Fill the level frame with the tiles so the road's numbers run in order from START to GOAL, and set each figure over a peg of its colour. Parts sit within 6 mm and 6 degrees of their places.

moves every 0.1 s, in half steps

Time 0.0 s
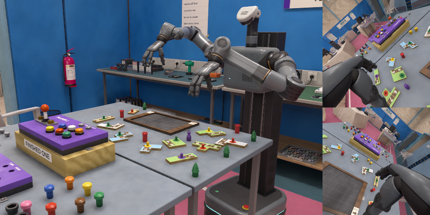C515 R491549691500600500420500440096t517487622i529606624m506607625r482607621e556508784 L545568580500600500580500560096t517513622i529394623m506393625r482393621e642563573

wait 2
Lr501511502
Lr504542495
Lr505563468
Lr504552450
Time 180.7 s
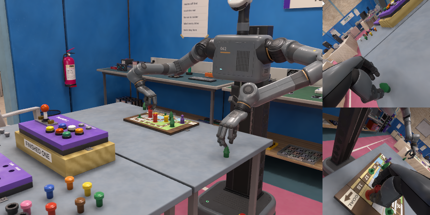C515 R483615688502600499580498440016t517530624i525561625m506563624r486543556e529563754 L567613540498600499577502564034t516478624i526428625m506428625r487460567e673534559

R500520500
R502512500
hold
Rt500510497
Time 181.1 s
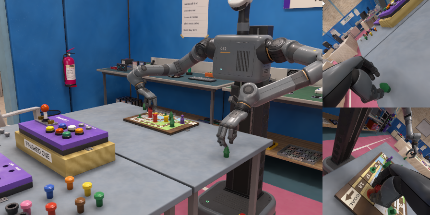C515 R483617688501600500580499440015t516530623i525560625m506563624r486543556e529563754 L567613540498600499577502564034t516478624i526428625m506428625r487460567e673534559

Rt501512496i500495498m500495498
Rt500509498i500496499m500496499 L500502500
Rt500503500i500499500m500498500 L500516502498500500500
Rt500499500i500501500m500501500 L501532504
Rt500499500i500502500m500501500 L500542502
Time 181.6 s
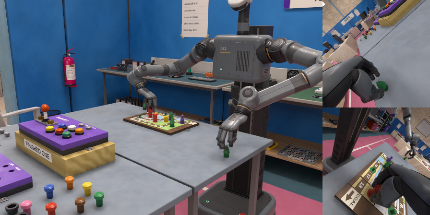C515 R484617688501600499580499440017t516529624i525561625m506563624r486543556e530563754 L568617541498600498577503564034t516478624i526428625m506428625r487460567e672536559

Rt500498500i500502500m500502500 L500542500t501496500i500503500m500503500e490522500
Rt500498500i500503500m500503500 L500534500t501493500i500505500m500505500e492514500
Rt500495500i501506500m500505500r500499502 L500522498m500505500
Rt501497500i501507500r500499505 L500510500t500495500i500505500m500505500
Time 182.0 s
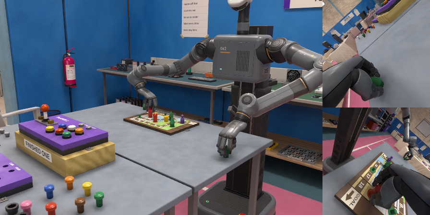C515 R484617688502600500580498440025t516525624i525566625m506568624r486543558e530563754 L567624541498600498577503564024t517472624i525432625m506432625r487460567e671540559

Rr500499505 Lt500496500i500505500m500505500
Rr500499505 Lt500496500i500505500m500505500
Rr500499505 Lt500501500i500501500m500505500
Rr500499504 Lt500501500m500505500
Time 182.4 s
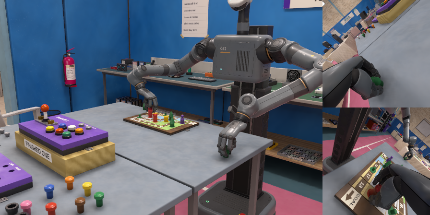C515 R484617688502600499580498440029t517524624i526570625m506569624r487541563e530563754 L567624541498600498577503564018t517471624i525435625m506437625r487460567e671540559

Rr500499503 Lm500506500
R500496500 L500496500m500506500
R498482500 L500480502t500497499i500501499m500501499
R498464502t500497500i500503500m500503500 L499458504t500493498i500503499m500501498r500500499
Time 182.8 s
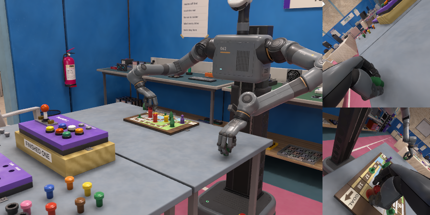C515 R483614688502600499580498440029t517524624i526570625m506569624r487540566e529563754 L568622541498600498577503564017t517472624i525436624m506441625r487460567e671539559

R498446511500502500500 L493432516500504500500t500490498i500504499m500502498r500500497
R495436524500504500500i500502500 L486416530500508500500i500504499m500504498
R487460554500512500500 L477422554500510500500t501491498i500505499m500505498r500500497
R482490584500520500500e533472536 L469438574500514500500r500500497
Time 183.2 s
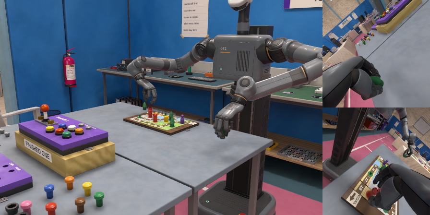C515 R481605696501600499576499435034t517521624i526572625m506572624r487540566e531560758 L564605550497600498581503559014t517469623i525436624m506441624r487460563e672532559

R479504599500522500500e533462540 L462458588500520498500r500500497e473490490
R477504599500522500500e531474530 L458476595500522498500r500500497e461504488
R477506597502522500500 L456490598502520500500e454518488
R478510597502520500500 L456498596502520500500r500499497e446526489
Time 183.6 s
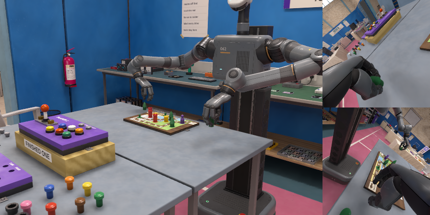C515 R476606718501600499564499423035t517521624i526572625m506572624r487540566e539554764 L554600571498600499589502546014t517469623i525436624m506441624r487460560e665533556

R479518591502520500500 L456500598500522500500e441526491
R483524580502518502500 L456500598500522500500
R489528554502512502500 L456500598500522500500r500499498
R493526526 L456500598502520500500
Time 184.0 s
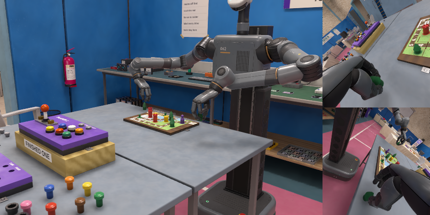C515 R473611732500600499555499416035t517521624i526572625m506572624r487540566e542554766 L545600592498600499595502530014t517469623i525436624m506441624r487458557e650539555

R498516509500502500500 L458500597502520500500
L458502597500522500500e419522512
L458500597500522502500e418516516
L456498598500522502500e415516523
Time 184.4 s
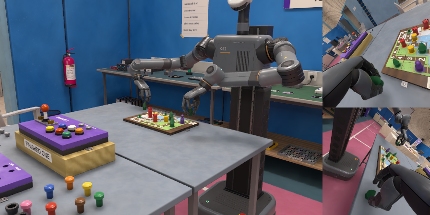C515 R473612733500600499554499416035t517521624i526572625m506572624r487540566e542555765 L535601614498600499599502515014t517469623i525436624m506441624r487458556e632544557

L456500598500520500500e414516529
L456500598500520500500e416514535
L456498598500522502500e419510541
L459498599502522502500t501490497i499506498r500499500e424508544
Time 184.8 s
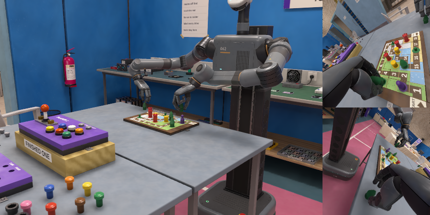C515 R473612733500600499554499416035t517521624i526572625m506572624r487540566e542555765 L525600635497600499600503499014t517469623i525436624m506441624r487458556e614547565

L459500599502520500500t501489497i499507498m500505498
L458500597500520500500t501488497m500506498
L456500598500522502500
L456500598500522502500m500505498
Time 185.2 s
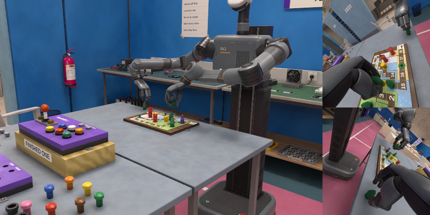C515 R473612733500600499554499416035t517521624i526572625m506572624r487540566e542555765 L516601657498600500598502483013t517469623i525436624m506442624r486457556e597549577

L458506597502520502500e439496569
L460516595502520502500
L463534584500518500500e452492570
L469546570500516500500e455472563
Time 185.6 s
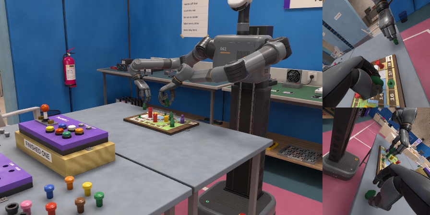C515 R473612733500600499554499416035t517521624i526572625m506572624r487540566e542555765 L508606677499600500595501468013t517469623i525436624m506442624r486457556e585547593

L481546543500510502500e469472544
L491538516e488492521
L498522500
Lt502490497m500504498
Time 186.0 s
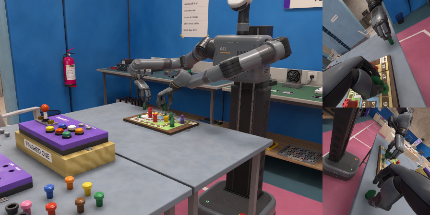C515 R473612733500600499554499416035t517521624i526572625m506572624r487540566e542555765 L506613681498600500594502466013t517469623i525436624m506442624r486457556e581544600

Lt501492498i500505499m500503499
hold
L500502498
L503508495498500502500t501492498
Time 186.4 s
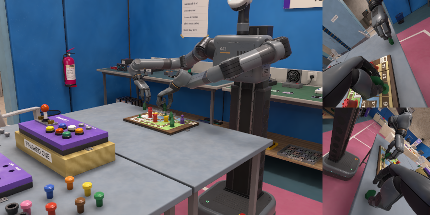C515 R473612733501600499554499416035t517521624i526572625m506572624r487540566e542555765 L506613681497600500594502466014t517469623i525436625m506441625r486457556e581545599

L507512492499500504500
L505514493
L503514495
L502516500
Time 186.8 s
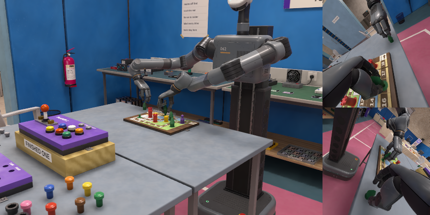C515 R473612733500600499554499416035t517521624i526572625m506572624r487540566e542555765 L507616680496600500594504466014t517469623i525436625m506441625r486457556e582547598

L500518500
L500520500
L500522500
L500514500
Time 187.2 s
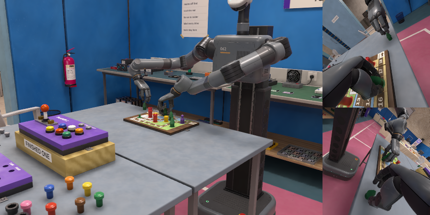C515 R473612733500600499554499416035t517521624i526572625m506572624r487540566e542555765 L507621680496600500594504466014t517469623i525436625m506441625r486457556e582549599

hold
Lt501491497i499506498m500504498
Lt501490497i499507498
R498502498 Lt501492498i500506499
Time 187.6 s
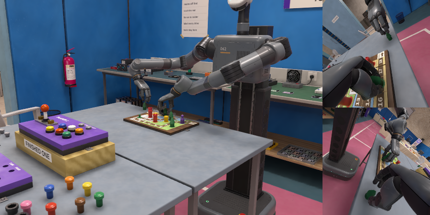C515 R473612733500600499554499416035t517521624i526572625m506572624r487540566e542555765 L506621680496600500594504466013t517469623i525436624m506442624r486457556e583549600

R496514493 Lt500497500i500502500m500501500
R497528488 Lt500501500i500499500m500499500
R498540492 Lt500501500i500498500m500498500
R499544496t500504500i500497500m500498500 Lt500502500i500498500m500497500
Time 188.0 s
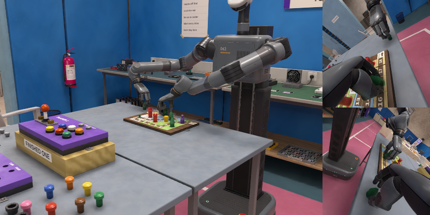C515 R472619731501600499554499416034t517521624i526572625m506572624r487540566e541557764 L507621680496600500594504466017t517471623i525435625m506440624r486457556e583550600

R502536498t500506500i500495500m500495500 Lt500502500i500497500m500497500
R502522500i500495500 Lt500505500i501495500m500493500r500501502
R500510500t500505500i500495500m500495500 Lt500505500m500491500r500501505
R500502500t500504500i500495500m500495500 Li500498500r500501505
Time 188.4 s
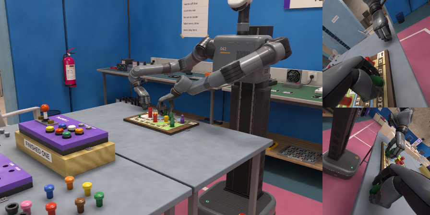C515 R472623731501600499554499416023t517527624i525567625m506567624r487540566e541559763 L506621680496600500594504466026t517475624i526430625m506434624r487458558e583550600

Rt500504500i500495500m500495500 Lr500501505
Rt500504500i499495500m500495500 Lr500501505
Rt500499500i500499500m500495500 Lr500501504
Rt500505499i500498499m500499499 Lr500501503
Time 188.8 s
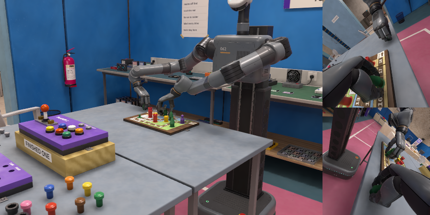C515 R472623731500600499554499416018t517528624i525563625m506562625r487540566e541559763 L506621680496600500594504466030t517476623i526430625m506430624r487459565e583550600

R500496500t501510497i500496498m500498498r500500498 L500496500
R500478498t501513496i500495498m500497498r500500497 L500480500498500500500r500500501
R500458492t501509498i500496499 L502460500t500503500i500497500m500497500e494474491
R499440467i500495499r500500497 L503434497t500509500i501492500m500492500e493460485
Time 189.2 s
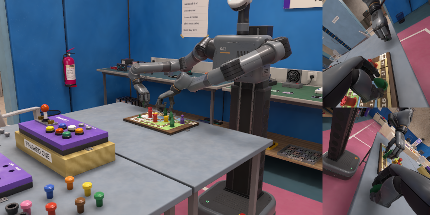C515 R472619730500600499554499416015t517532623i525563624m506563624r487540564e541558764 L506617680496600499594504466031t517477623i526430625m506429624r487460566e582547599

R495430442m500495498r500500497 L505414493500498500500t500514500i501487500m500487500e495448477
R494444415t500508498 L514424462500488500500t500513500i501487500m500487500e505444458
R492466397t501509497r500500497 L524446431500478498500
R492482389t501510497i500495498e461500480 L529468410500472498500
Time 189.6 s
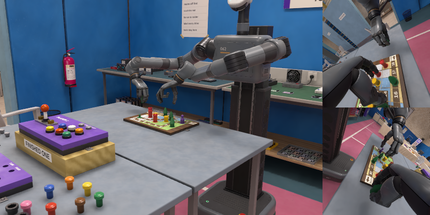C515 R471607713500600500554499416015t517531623i525562624m506563624r487540561e537557762 L509601672496600499596504474059t517491624i527415625m506415624r487460566e583537590

R493492387t501511497i500494498m500495498r500501497 L533484400502470498500
R494498389500500500500t501512497m500494498 L535494400502468498500t500501500
R492504389r500501498 L535500400500468498500
R492510391r500501499 L535502400500468498500e557496442
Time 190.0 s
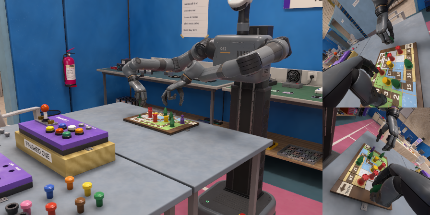C515 R469607689501600500554500416014t517532623i525562624m506563624r487541558e527558756 L517599651497600499600503497062t517492624i527414625m506414624r487460566e594537576

R494516401t501511497r500501499 L535504398500468498500e556494449
R497522429 L535502400500468498500e561498452
R497524460498500500500 L537502400500468498500e560496458
R498516484 L536500402500468498500e561494462
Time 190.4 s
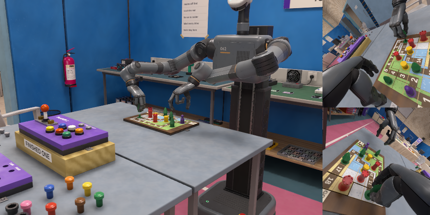C515 R468611673501600500554500416014t517532623i525562624m506563624r486542557e520560748 L525599626498600498597502524062t517493624i527414625m506414624r487460566e608536565

L536502402500468498500e562492466
L536502402500470500500e565492469
L536502402500470500500e564490474
R502500500 L533500400500468498500
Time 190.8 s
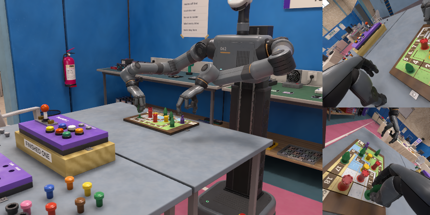C515 R468612673501600500554499416014t517532623i525562624m506563624r486542557e520561748 L533599604498600499589502546062t517493624i527414625m506414624r487460566e622534558

L533500400500468498500
L534500402500468498500
L536498402500468500500e557488489
L536500402500470500500e554486492
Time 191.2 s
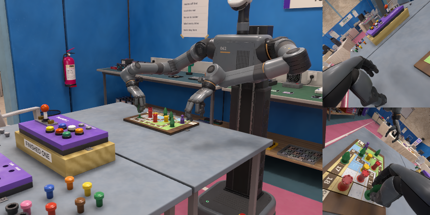C515 R468612673501600500554499416014t517532623i525562624m506563624r486542557e520561748 L540599585499600499577501564062t517493624i527414625m506414624r487460566e636532554

L534500402500470500500e548482494
L533500400500468500500
L533498400500468500500
L536500402502470498500
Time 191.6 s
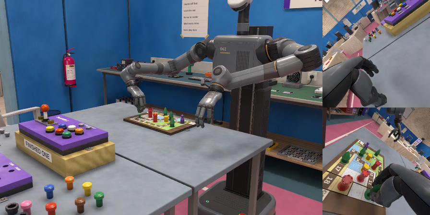C515 R468612673501600500554499416014t517532623i525562624m506563624r486542557e520561748 L548599561500600499557501582062t517493624i527414625m506414624r487460566e647529553

L536502402500470498500
R500500500 L533502407500470500500e523492501
L528504416500472500500e521492502
Re498498500 L522504434500480500500e513494501
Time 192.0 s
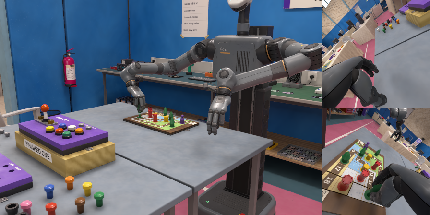C515 R468612673501600500554499416014t517532623i525562624m506563624r486542557e520561748 L555600541500600500538500592062t517493624i527414625m506414624r487460566e653527554

L516504460500486500500e506498501
L508502480
hold
hold
hold
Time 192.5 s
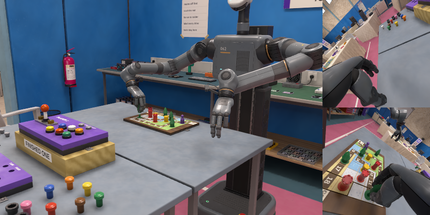C515 R468612673501600500554499416014t517532623i525562624m506563624r486542557e520561748 L557600537500600500534500594062t517493624i527414625m506414624r487460566e654527554

hold
R500508500
R500516498
R500516498
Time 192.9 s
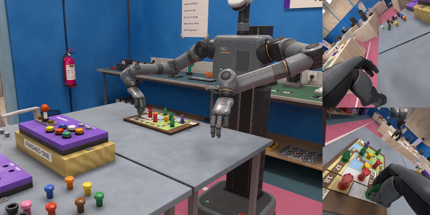C515 R468614673501600500554499416014t517532623i525562624m506563624r486542557e520561747 L557600537500600500534500594062t517493624i527414625m506414624r487460566e653527554

R500514500
R500516500
R502518500
R500520500
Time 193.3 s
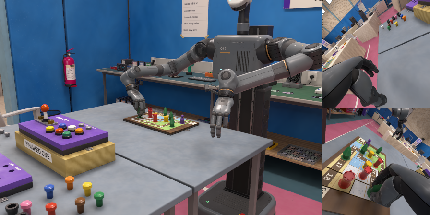C515 R468618673501600500554499416014t517532623i525562624m506563624r486542557e520563747 L556600537500600500534500594062t517493624i527414625m506414624r487460566e653527554

R500520502
R500512500
R502504500
hold
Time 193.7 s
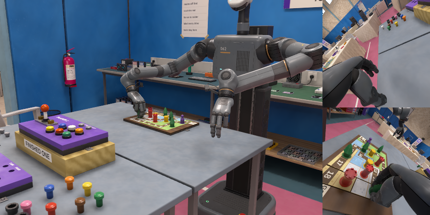C515 R468620673501600500554499416014t517532623i525562624m506563624r486542557e520563746 L557600537500600500534500594062t517493624i527414625m506414624r487460566e653527554

hold
Rt500508498i500496499m500495498
Rt500503499i500499499m500498499
Rt500499500i500501500m500501500
Rt500499500m500502500
Rt500499500i500502500m500502500
Rt500498500i500503500m500502500
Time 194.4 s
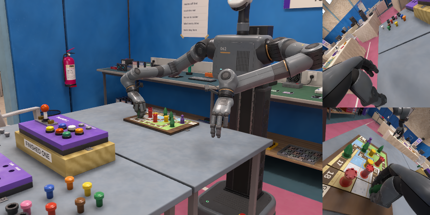C515 R468620673501600500554499416018t517530623i525563624m506565624r486542557e520563746 L556600537500600500534500594062t517493624i527414625m506414624r487460566e653527554

Rt500494500i501506500m500506500r500499502
Rm500505500r500499505
Rr500498506
Rr500499506
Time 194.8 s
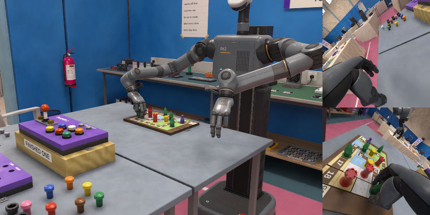C515 R468620673501600500554499416029t517524623i526569624m506570624r487541561e520563746 L556600537500600500534500594062t517493624i527414625m506414624r487460566e653527554

R500496500i500501500r500499505
R498480500
R498458500t500497500i500503500m500503500r500500502
R494436499t500491500i501509500m500509500
